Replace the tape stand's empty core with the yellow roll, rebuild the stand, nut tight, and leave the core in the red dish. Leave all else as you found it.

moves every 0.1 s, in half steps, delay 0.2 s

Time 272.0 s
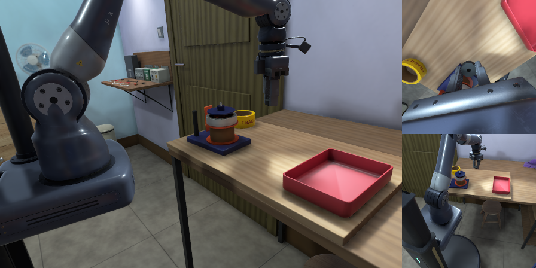C520 R543549425499600500511500401030e472450401

R513592495500514498500
R507580495500510500500
R500558498500506500500
R500538500
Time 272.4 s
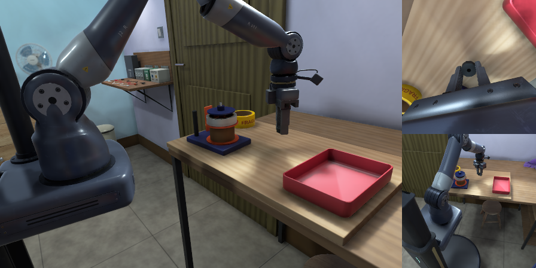C520 R550572422500600500499500400030e485463403

R498522500
R498514498
hold
hold
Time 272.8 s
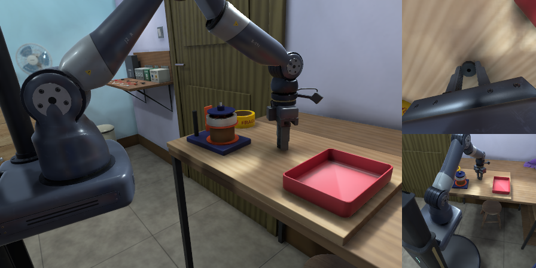C520 R550580422500600500497500400030e488466404

R498502500500500500514
hold
hold
hold
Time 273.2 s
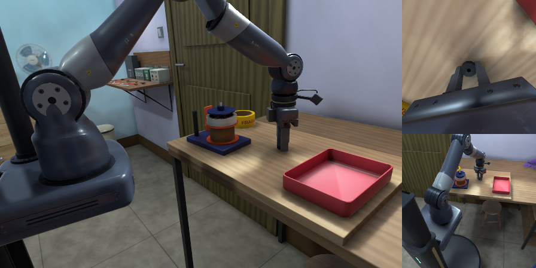C520 R550581422500600500497500400030e488466404

R498486498
R498466498
R496440499500500498494
R494418501
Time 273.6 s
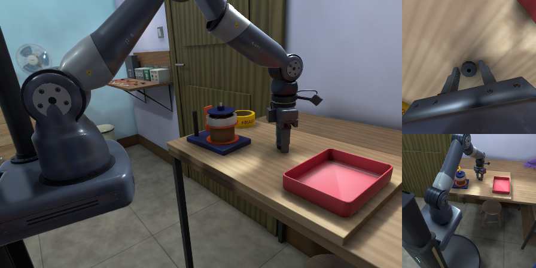C520 R550580422500600500497500400044e488466404

R487406503
R478404508
R467406513500502502500
R451412518
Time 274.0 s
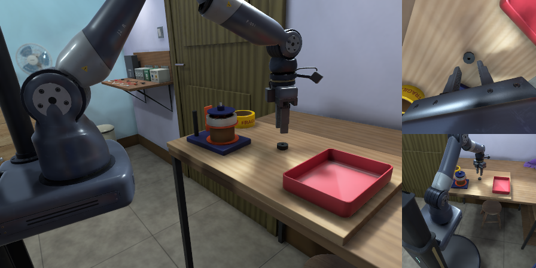C520 R549564422501600500497500400038e480457402

R436426523
R424442529
R417458536500502500500
R411474536
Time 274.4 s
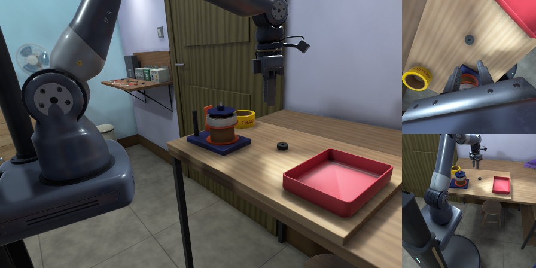C520 R539545426500600500496500400038e467447401

R415490533
R426498529
R437504526502502502500
R449510520
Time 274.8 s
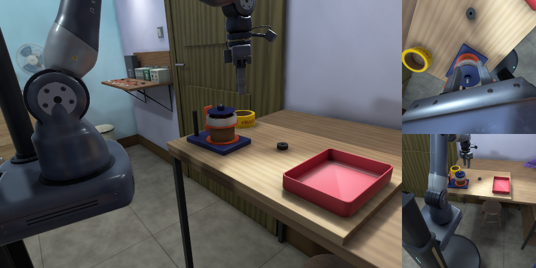C520 R520539434501600500495500400038e453439401

R463518513500502500500
R478522508
R489530506
R496540501
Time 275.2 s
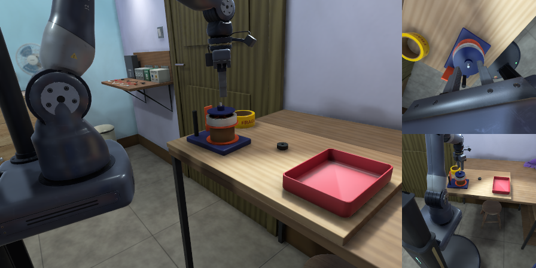C520 R509541439500600500493500400038e447437401

R498540498
R498528498
R500514500
hold
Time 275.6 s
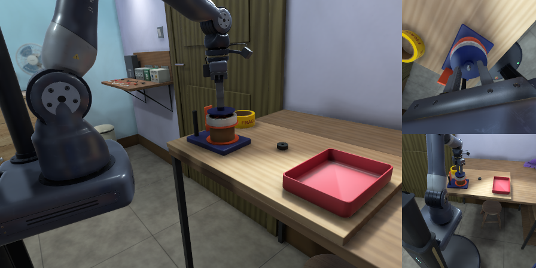C520 R507550440500600500493500400038e451439404

R500500498
R500498498500500500462
hold
R498500498
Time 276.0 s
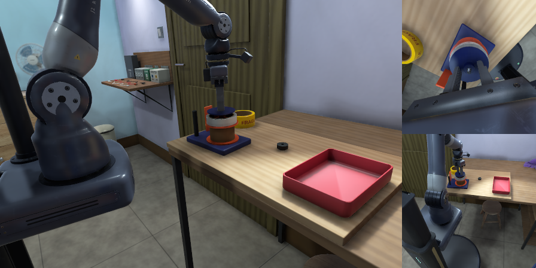C520 R507551440500600500493500400038e451439404

hold
hold
hold
hold
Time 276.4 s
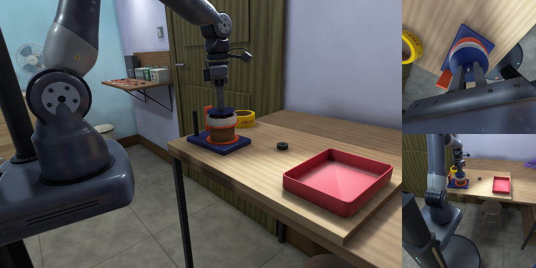C520 R507551440500600500493500400022e451439404

hold
R500490498
R500476498
R498458500
R501446496
R512446480
R527456461
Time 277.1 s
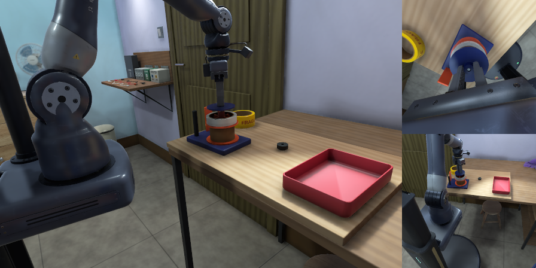C520 R507546440500600500493500400022e449438403

R542478437
R553500421
R555522422
R552542429
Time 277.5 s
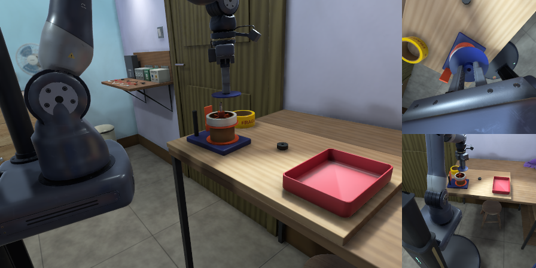C520 R513537432500600500493500400022e447436398

R541566443
R532584454
R523594468
R515598479
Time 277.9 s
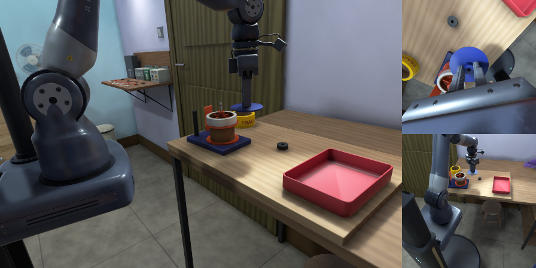C520 R524547416500600500493500400022e457440395

R507598487
R503586495
R500564498
R498538498
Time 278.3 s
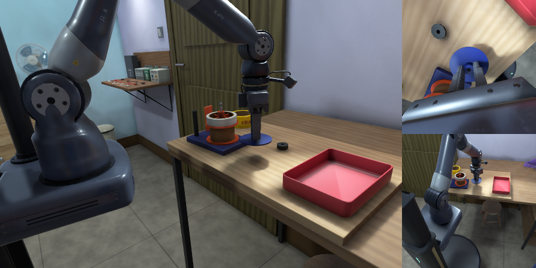C520 R528568411500600500493500400022e471448397

R498522498
R498514500
hold
hold
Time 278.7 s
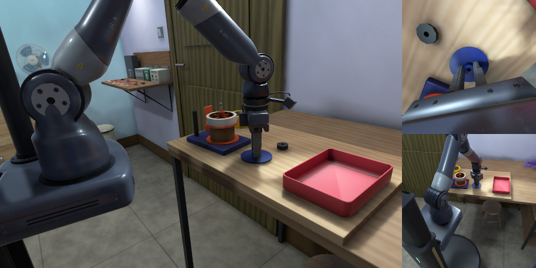C520 R528579411500600500493500400022e477453398

R498502500500500500516
hold
hold
hold
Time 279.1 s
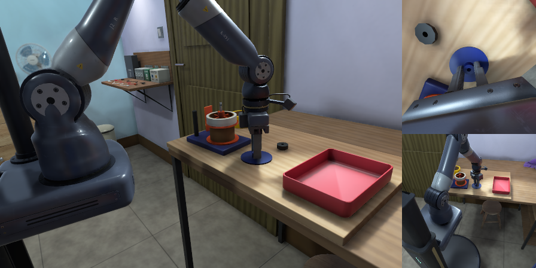C520 R528580411500600500493500400029e477453398

R500488500
R500472500
R498448500502500500497
R496424501502496500500
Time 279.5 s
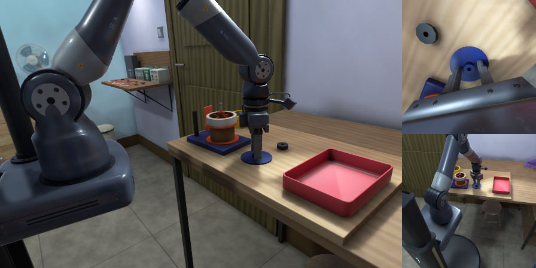C520 R528578411500600500493500400038e477453398

R492406507500494500500
R487400514500492500500
R481400524500490500500
R472408537500488500500
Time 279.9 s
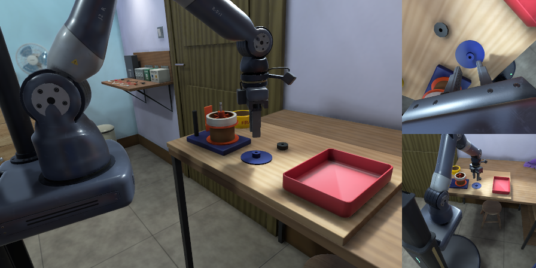C520 R527561412500600500496500400035e468446396

R461424551500488500500
R449442565500490502500
R447464568500490502500
R451486565500488500500
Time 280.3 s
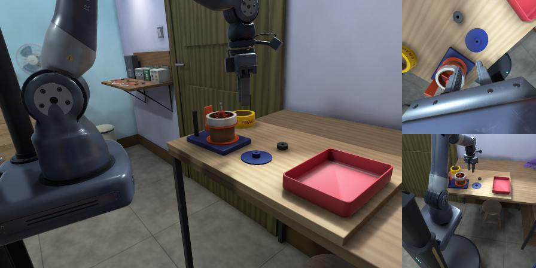C520 R520542422501600500505500400035e454438396

R460500555502488500500
R468508544502490500500
R475516533500492500500
R483524521500492502500
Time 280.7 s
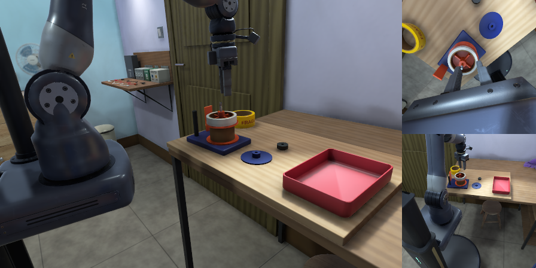C520 R510539435500600500514500401035e447436399

R492540510
R497562503
R500564500
R500546498
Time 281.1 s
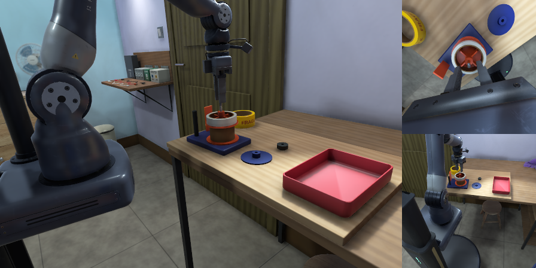C520 R507547440500600500518500402035e449437403

R500524498
R498508498
R498500498
hold
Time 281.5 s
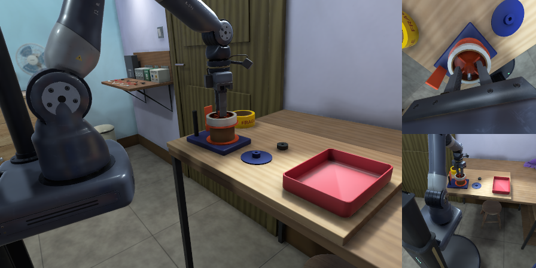C520 R507556440500600500518500402035e454440406

R500500498500500498465
hold
hold
hold
hold
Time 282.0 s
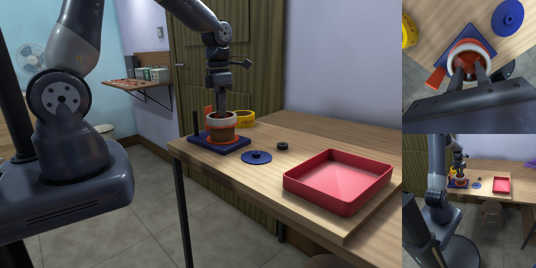C520 R507556440500600500518500402023e454440406

hold
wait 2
R498486498
R498470498
R498450498
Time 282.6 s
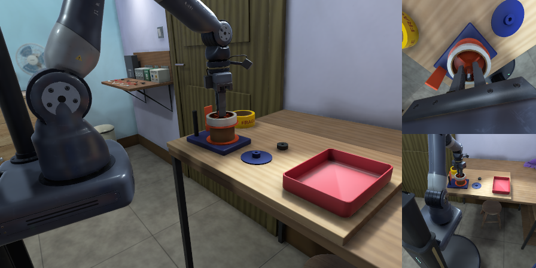C520 R507556440500600500518500402019e454440406

R498436500
R498428500
R502430498
R523440505
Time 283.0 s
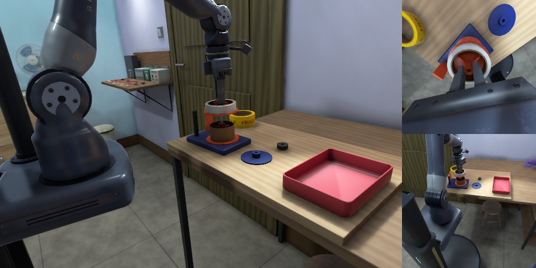C520 R507544440501600500518500402019e449438403

R548456514
R577478524
R596496531
R600520531
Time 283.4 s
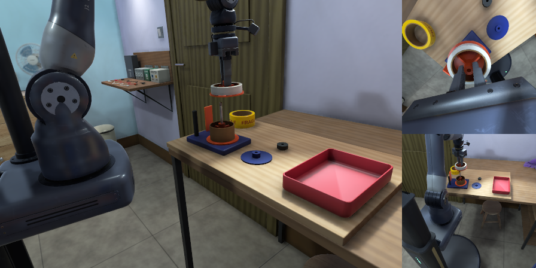C520 R515533442500600500518500402019e447437401

R592540528
R577562522
R559580519
R542594513
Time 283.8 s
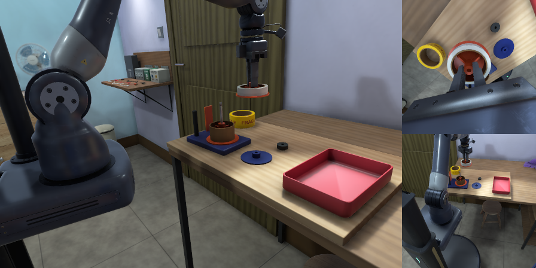C520 R536539449500600500518500402019e465447409

R529602508
R516600503
R508590502
R502566500
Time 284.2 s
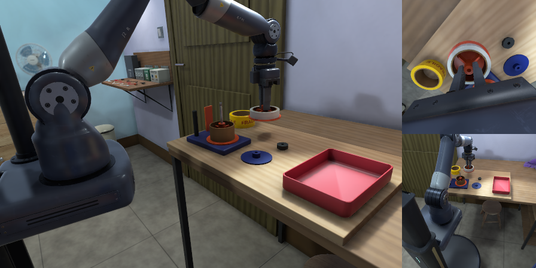C520 R545563452500600500518500402019e479463417

R498542498
R498522498
R498512498
hold
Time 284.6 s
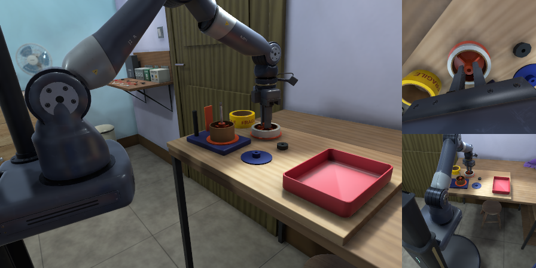C520 R545574452500600500518500402019e483467418

hold
R498500500500500500516
hold
hold
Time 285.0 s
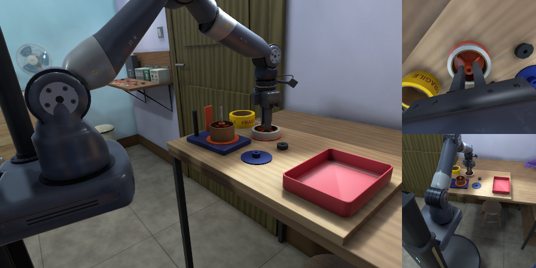C520 R545575452500600500518500402019e483468418

R498498498
R498496498
R498480498
R498458498500500500497
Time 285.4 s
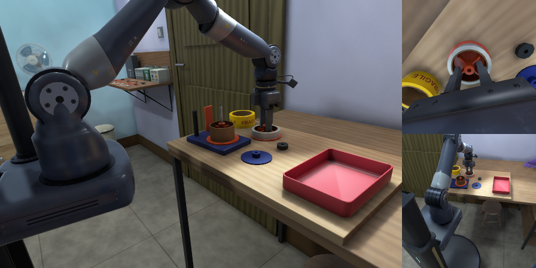C520 R545575452500600500518500402035e483468419

R497432497500502500500
R490412498500504500497
R478404497502508500497
R466406495500512502500
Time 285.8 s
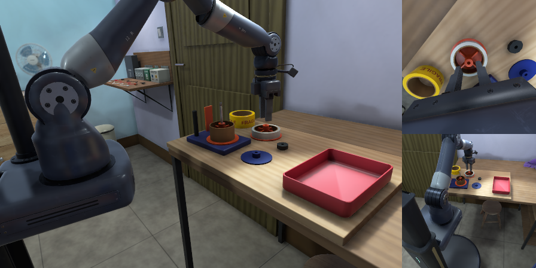C520 R544561452501600500516500401031e478461416

R448416493500512502497
R432430494500510500500
R418448493500512500497
R411468494500512500500
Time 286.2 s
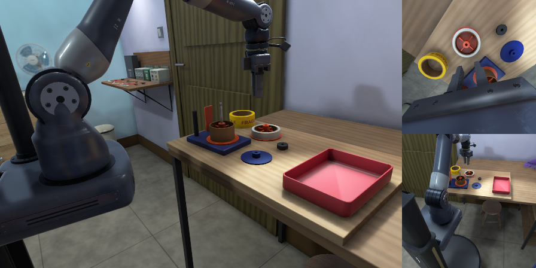C520 R536545451500600500509500400026e470453413

R418486493500512500497
R426498492500512502500
R440506493500510502497
R454512494500510500500
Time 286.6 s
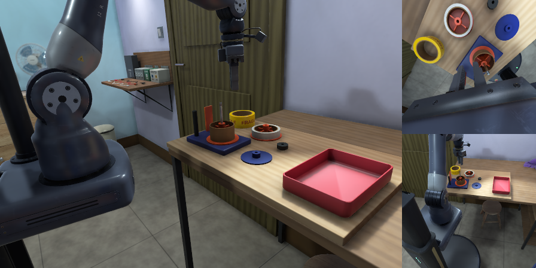C520 R516539450500600500498500400020e453441407

R468520497500510500500
R482526498
R492542498500502502500
R498554498
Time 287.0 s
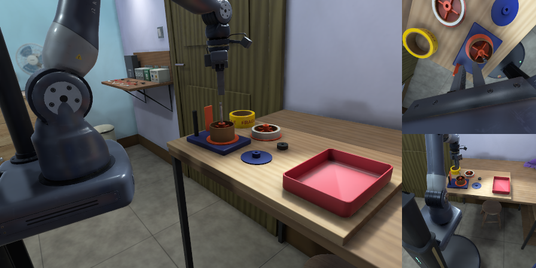C520 R509542449501600500492500400017e450439406

R500562498502502500497
R500564498502500500497
R498560498500500500500
R500552500
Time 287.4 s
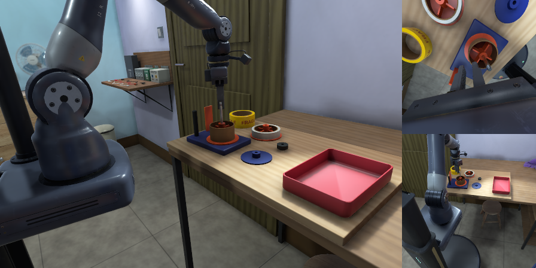C520 R508555449500600500491500400014e454442409

R500536500
R498520498
R498508498
hold
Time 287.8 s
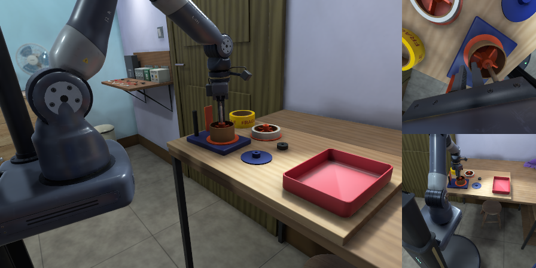C520 R508565449500600500491500400014e459446413

hold
R500498498500500500497
hold
R498498498500500500497
R498498498500500500497
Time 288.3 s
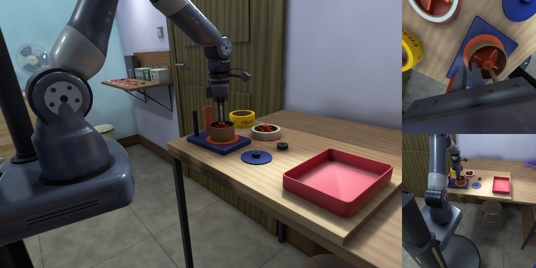C520 R508566449500600500491500400013e460446414

hold
R500500500500500500497
hold
R498500498
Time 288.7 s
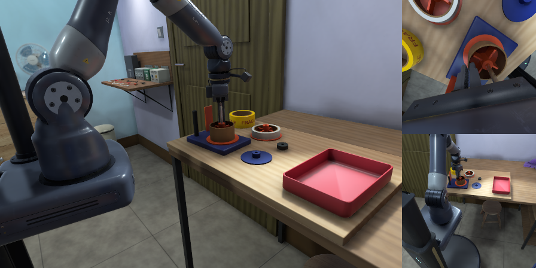C520 R508566449500600500491500400006e460446414

hold
hold
R498500498500500500506
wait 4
R500484498
R500466498
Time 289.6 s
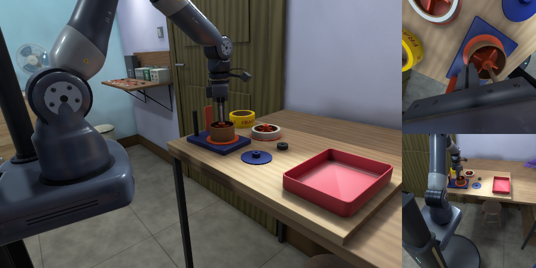C520 R508566449500600500491500400004e460446414

R498444500
R498426500
R498418498
R498418498
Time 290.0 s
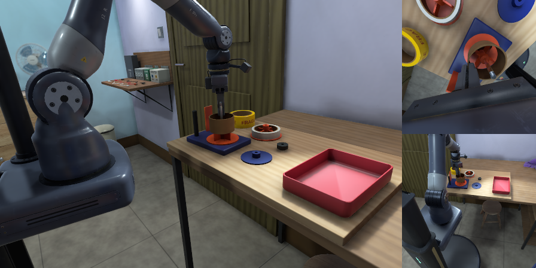C520 R508554449500600500491500400004e455442410

R498420498
R503424495
R517440479500502500500
R531460460500504500500
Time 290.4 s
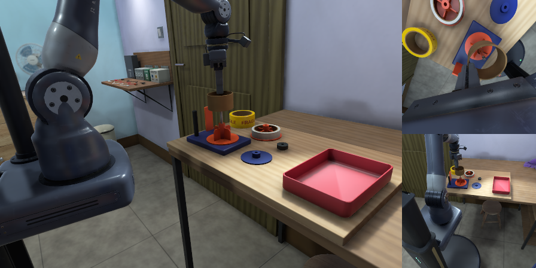C520 R508539449500600500491500400004e449439406

R547476441500506500500
R561486425500508500500
R566494420500510500500
R566496420500510500500
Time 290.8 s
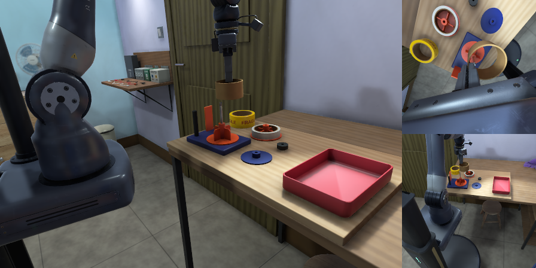C520 R517530439500600500487500401004e448437401

R566498418498510498500
R564502418498508498500
R564504421500508500500
R566506422500510500500
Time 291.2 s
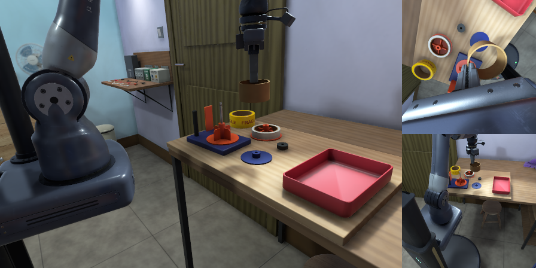C520 R532530421500600500480500402004e456439397

R566512420498510498500
R564516420498510498500
R564520421500510500500
R561524423500508500500
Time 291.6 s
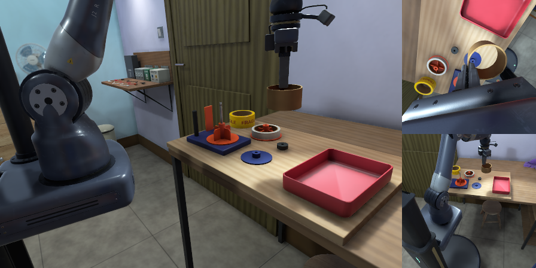C520 R546532404500600500473500404004e466444392

R558534428500508500500
R553540434498510498500
R545548444498510498500
R536554455500510498500
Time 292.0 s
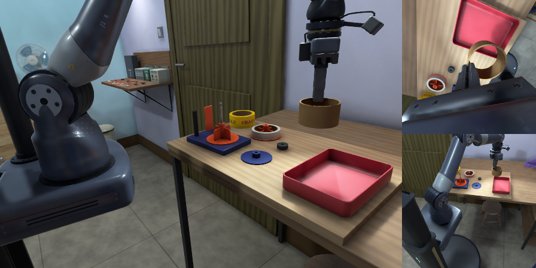C520 R561541386500600500465500406004e481455384

R527560467500510500500
R517562479500508500500
R509552488500506500500
R503534495498506498500
